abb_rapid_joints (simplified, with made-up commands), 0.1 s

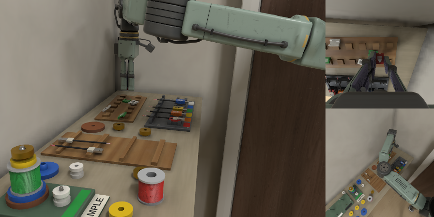R joints -15 98 90 74 83 92 110, 795 -236 62, 0 0 -100, 19 -98 0, 20. Torso joints 618. Base. Camera 420 617 276, 27 -91 -30, -96 -29 4
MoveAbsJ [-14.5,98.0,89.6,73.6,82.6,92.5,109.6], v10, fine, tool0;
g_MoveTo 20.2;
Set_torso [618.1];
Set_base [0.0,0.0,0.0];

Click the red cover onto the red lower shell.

MoveAbsJ [-25.5,99.6,87.0,91.0,80.6,92.7,103.9], v800, fine, tool0;
g_MoveTo 10.7;
Set_base [0.1,0.0,0.0];
